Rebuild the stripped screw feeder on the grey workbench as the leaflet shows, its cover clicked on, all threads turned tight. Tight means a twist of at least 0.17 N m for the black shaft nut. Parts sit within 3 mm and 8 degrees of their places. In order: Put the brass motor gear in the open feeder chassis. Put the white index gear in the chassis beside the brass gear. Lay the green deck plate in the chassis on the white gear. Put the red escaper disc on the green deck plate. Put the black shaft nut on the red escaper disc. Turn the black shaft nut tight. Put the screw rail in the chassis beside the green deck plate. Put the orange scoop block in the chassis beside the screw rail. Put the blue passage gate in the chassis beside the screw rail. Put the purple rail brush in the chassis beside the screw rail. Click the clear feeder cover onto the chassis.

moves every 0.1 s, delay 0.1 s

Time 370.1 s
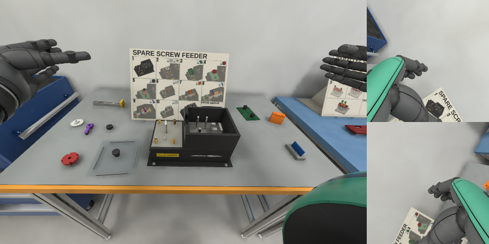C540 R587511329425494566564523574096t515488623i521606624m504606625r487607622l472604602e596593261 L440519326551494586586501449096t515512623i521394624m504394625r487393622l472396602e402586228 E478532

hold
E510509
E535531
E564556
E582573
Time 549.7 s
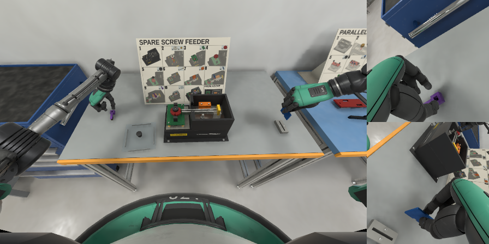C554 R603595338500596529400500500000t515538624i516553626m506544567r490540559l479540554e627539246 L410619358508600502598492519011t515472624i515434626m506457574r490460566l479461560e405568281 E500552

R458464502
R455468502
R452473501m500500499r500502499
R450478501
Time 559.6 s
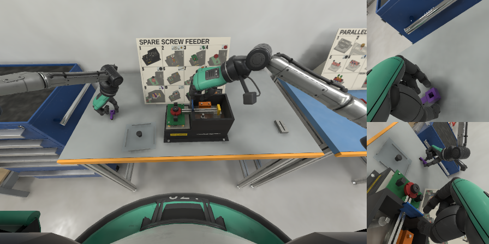C554 R517582340489594532401487503006t515532624i515562626m506544571r490540563l478540557e608556277 L411625357508600501598492519019t515478624i515430625m506457574r490460566l479461560e401537291 E500552

R549492503511500497500m500500502r500500502l500500502
R552496504508501495500
R553499504505501494500m500500501r500500501l500500501 Li500498501
R553505504502501494500 L500502499
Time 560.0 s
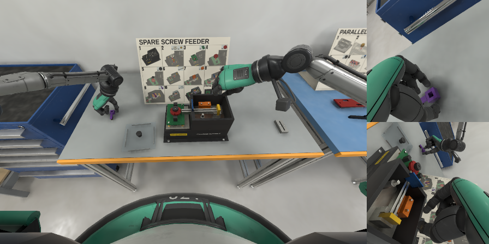C554 R538579342493588547400491502006t515532624i515562626m506544573r490540565l478539559e619549262 L411625357508600502598492519020t515478624i515429625m506457574r490460566l479461560e401537291 E500552

R552510504500501493500
R550518505498502493500
R546525505497502494500
R541531504497501495500
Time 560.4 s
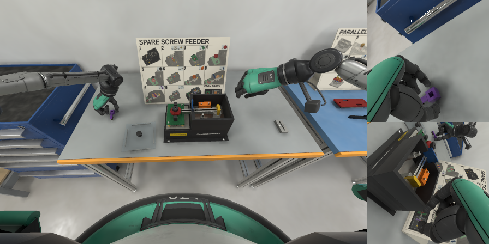C554 R560585343502588547400500504006t515532624i515562626m507544574r491540566l478539560e625543252 L411625357508600502598492519020t515478624i515429625m506457574r490460566l479461560e401537291 E500552

R535533503497501496500
R525528502498501497500
R516520501498500498500
R507510500
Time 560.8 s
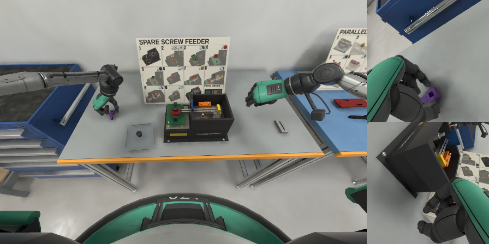C554 R573597344507590544400505505006t515532624i515562626m507544574r491540566l478539560e625543249 L411625357508600502598492519020t515478624i515429625m506457574r490460566l479461560e401537291 E500552

R502503500500500499500
hold
hold
hold
hold
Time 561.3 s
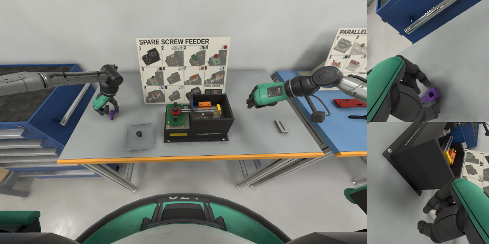C554 R575598344508590543400506505006t515532624i515562626m507544574r491540566l478539560e625543249 L411625357508600502598492519020t515478624i515429625m506457574r490460566l479461560e401537291 E500552

R499499501
hold
R499499501
Li499498500
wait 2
L500501499t500496500i500504500
L500500499
Lt500496500i500504500
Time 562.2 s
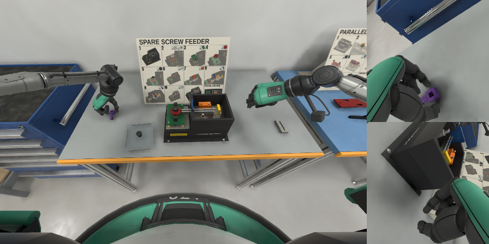C554 R574598344508590543400506505006t515532624i515562626m507544574r491540566l478539560e625543249 L411625357508600502598492519018t515476624i515430625m506457574r490460566l479461560e401537291 E500552

Lt500497500i500505500
R500500500 Lt500497500i500505500
Lt500497500i500505500
L500500500t500497500i500506500
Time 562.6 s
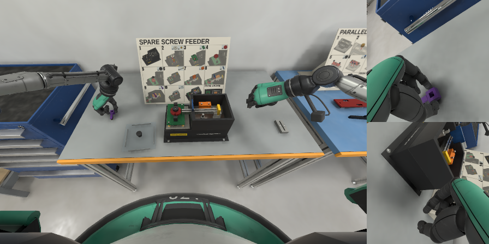C554 R574598344508590543400506505006t515532624i515562626m507544574r491540566l478539560e626543249 L411625357508600501598492519011t515472624i515434626m506457574r490460566l479461560e401537291 E500552

L500499500t500497500i501506500
L500495500t500497500i501506500
L500489500t500498500i500503499
L500479500t501494498i501507497m500500498r500500499l500500499e495486496
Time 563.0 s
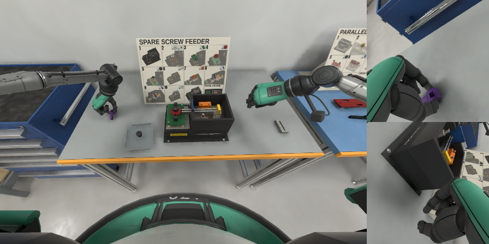C554 R574598344508590543400506505006t515532624i515562626m507544574r491540566l478539560e626543249 L411623357508600501598492519008t515471625i516438626m506457574r490460566l479461560e401537291 E500552

L500470500t501489497i501510496m500500497r500500497l501500497
L500468500t501488497i502510497
L500474499t501488497i502510497m500500497r500500497
L500485499m500500497r500500497l501500498
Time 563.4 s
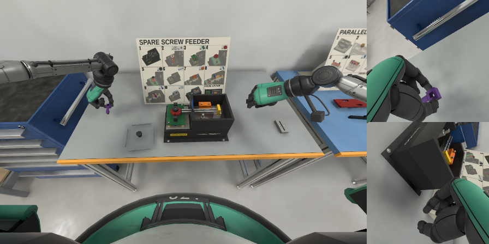C554 R574598344508590543400506505006t515532624i515562626m507544574r491540566l478539560e625543249 L411612357508600502598492519007t515469624i516439625m506456572r490460563l479461557e399531289 E500552

Li501511497m500500497l500500498
Lm500500497r500500497l500500498
Lm500500497r500500497l500500498
hold
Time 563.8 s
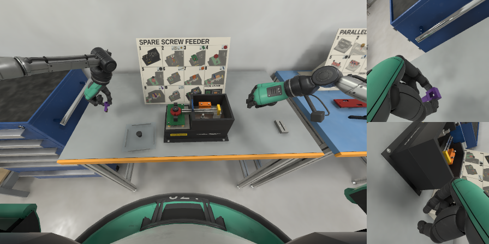C554 R574598344508590543400506505006t515532624i515562626m507544574r491540566l478539560e626543249 L411610357508600501598492519007t515469624i515439626m506456568r491460560l479461555e398530288 E500552

Lm500500497r499499498l500499498e498506498
Le496513496
Le496517496
Lm500499498r500499499l500499499e497517496
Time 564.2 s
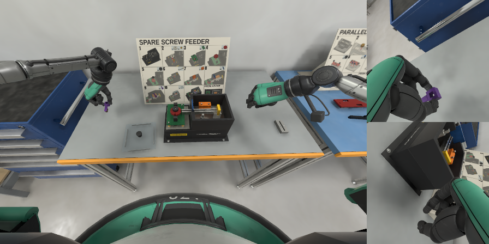C554 R574598344508590543400506505006t515532624i515562626m507544574r491540566l478539560e625543249 L411610357508600501598492519007t515469624i515439626m506456565r490459557l478460552e397533288 E500552

Le498517497
hold
Lr500499499l500499499
hold
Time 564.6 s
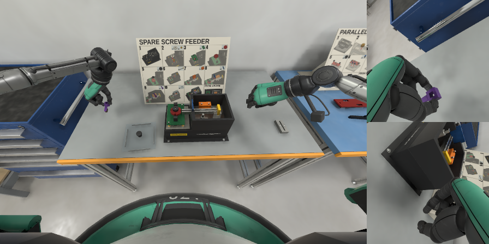C554 R574598344508590543400506505006t515532624i515562626m507544574r491540566l478539560e626543249 L411610357508600501598492519007t515469624i515439626m506455563r490458557l478458552e396539287 E500552

hold
hold
Le500508499
Le499516496
Le499520495
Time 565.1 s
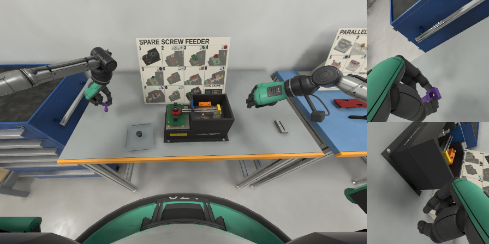C554 R574598344508590543400506505006t515532624i515562626m507544574r491540566l478539560e626543249 L411610357508600501598492519007t515469624i515439626m506455563r490458556l478458551e396540286 E500552

Le500519495
Le502520496
Le503520496
Le504520496
